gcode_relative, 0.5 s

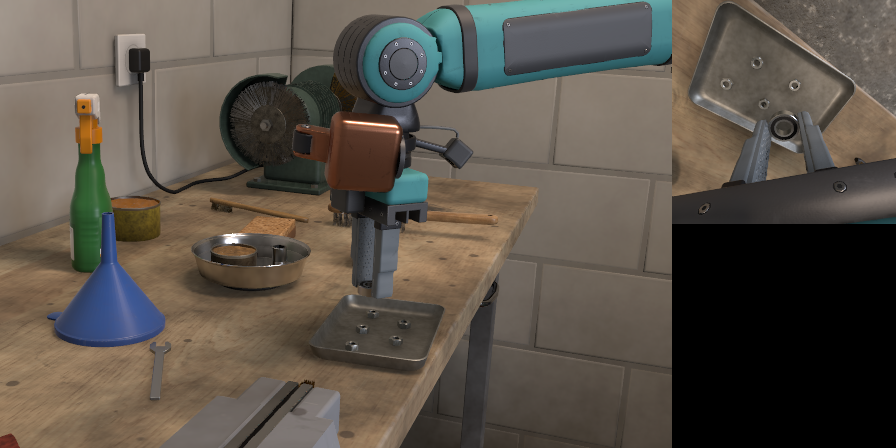R 570 400 71, 0 0 -100, -75 66 0, 28. Camera 339 1213 345, 31 -92 -25, -94 -33 4

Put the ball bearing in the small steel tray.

G91 G1 X-7.5 Y9.8 Z-10.6 A0.0 B0.0 C0.0 S0.1
